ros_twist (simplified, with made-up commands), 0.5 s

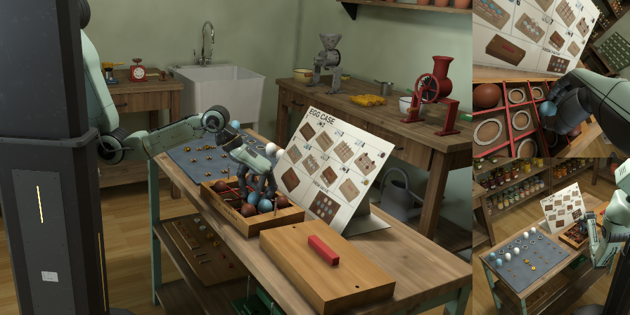R 25 -568 63, 0 0 -100, -19 -98 0, 37, tips 19 29 148, 30 84 149, 8 85 150, -13 52 68. Base. Camera -1223 -587 674, 93 6 -37, 8 -100 4

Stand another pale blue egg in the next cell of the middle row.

twist: {linear: {x: 0.060, y: 0.013, z: 0.082}, angular: {x: 0.00, y: 0.00, z: 0.00}}
gripper: {position: 0.047}
thumb: {thumb_x: 0.000, thumb_y: 0.000, thumb_z: 0.000}
index: {index_x: 0.000, index_y: 0.001, index_z: 0.002}
middle: {middle_x: 0.000, middle_y: 0.000, middle_z: 0.000}
ring: {ring_x: 0.000, ring_y: -0.005, ring_z: 0.019}
cmd_vel: {linear: {x: 0.000, y: 0.000}, angular: {z: 0.000}}
